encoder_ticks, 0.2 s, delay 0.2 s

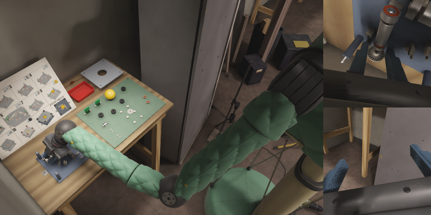R joints -44 21 -20 101 164 -29 -7, 243 -120 693, 80 58 -14, 59 -73 34, 110. L joints 13 39 8 77 8 -75 87, 727 843 893, 24 52 -82, -94 -7 -32, 30. Torso joints 891. Base. Camera -17 894 1983, 44 -45 -78, -69 -72 3
1547,2283,1823,3200,3913,1715,1968,110,2191,2489,2138,2920,2135,1200,3042,30,891,0,0,2048

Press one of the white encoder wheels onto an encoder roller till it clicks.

1547,2283,1823,3200,3913,1715,1968,110,2189,2483,2136,2930,2129,1193,3047,0,891,0,0,2048
